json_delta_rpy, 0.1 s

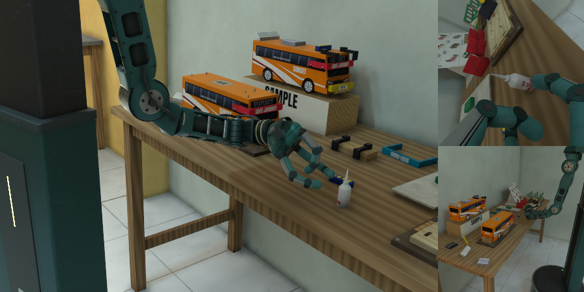R 356 -355 71, 3 -91 -42, -2 42 -91, 54, tips 0 28 110, 34 19 152, -34 19 153. Base. Camera -534 -737 481, 74 57 -36, 62 -79 3

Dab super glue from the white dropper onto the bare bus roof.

{"arm": {"position": {"x": -0.5, "y": -4.2, "z": -3.6}, "grip": 0.37, "thumb": {"thumb_x": 0.0, "thumb_y": -0.8, "thumb_z": -1.1}}}
